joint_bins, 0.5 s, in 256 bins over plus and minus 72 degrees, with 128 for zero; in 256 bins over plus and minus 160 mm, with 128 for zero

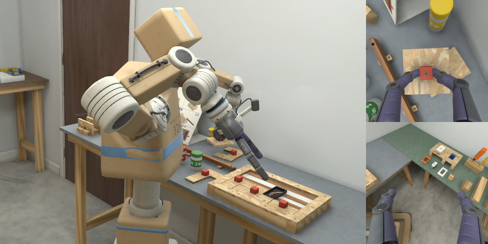R joints 33 113 17 142 -79 16 -122, 322 -432 1281, 68 -7 -73, -4 -100 6, 126, tips 0 -74 146, 0 74 147. L joints 93 69 -115 67 -77 -7 -64, 293 664 949, -14 28 -95, 89 45 0, 20, tips 0 17 146, 0 -20 146. Torso joints 599. Base. Camera 160 -1376 1675, -3 95 -31, 100 5 7

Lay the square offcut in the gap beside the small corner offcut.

129 127 128 129 128 128 128 255 128 128 128 128 128 128 130 110 126 144 131 124 125 10 128 128 128 128 128 128 129 128 128 128
